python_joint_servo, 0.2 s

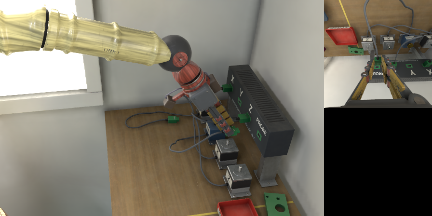R joints -18 13 20 76 -8 38 13, 765 215 193, 54 9 -84, -16 99 0, 23. Torso joints 76. Camera 580 -515 812, 1 79 -61, 100 -1 1
arm.servo_j([-0.313, 0.224, 0.357, 1.333, -0.134, 0.655, 0.230])
arm.gripper.move(0.023)
torso.move(0.076)

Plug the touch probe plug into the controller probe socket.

arm.servo_j([-0.300, 0.302, 0.349, 1.265, -0.131, 0.645, 0.216])
arm.gripper.move(0.013)
